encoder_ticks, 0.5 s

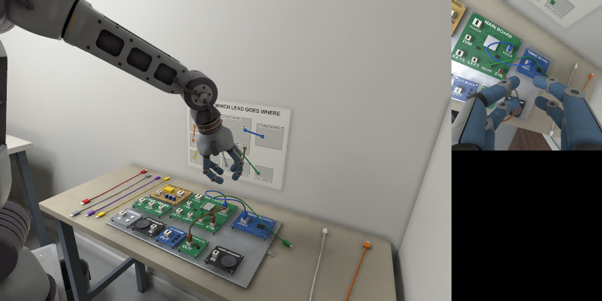R joints 11 6 114 10 39 19, 829 -78 223, 38 3 -92, 75 -60 29, 18, tips 19 -17 147, 18 17 147, -18 20 147, -18 -19 147. Torso joints 304. Base. Camera 435 -581 531, 57 74 -35, 80 -60 3
2178,2112,3340,2157,2496,2261,18,19,-17,147,18,17,147,-18,20,147,-18,-19,147,304,0,0,2048

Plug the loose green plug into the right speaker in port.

2244,2410,2999,2061,2698,1749,19,19,-17,146,18,18,147,-18,18,147,-18,-18,147,304,0,0,2048
